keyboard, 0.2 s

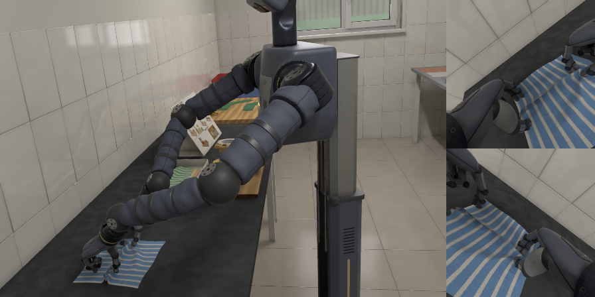R -361 691 1218, -3 99 -14, -100 -3 3, 8, tips 16 38 122, 23 61 124, 6 61 124, -10 40 58, -21 40 53. L -393 669 1051, 3 99 14, 95 1 -30, 48, tips 15 -15 124, 24 -78 125, 6 -78 125, -10 -40 66, -22 -39 59. Base. Camera 706, -3 31 95, 100 8 0

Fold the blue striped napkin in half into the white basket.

R> z4 thumb 0 -2 2 index 1 1 1 ring 0 1 1
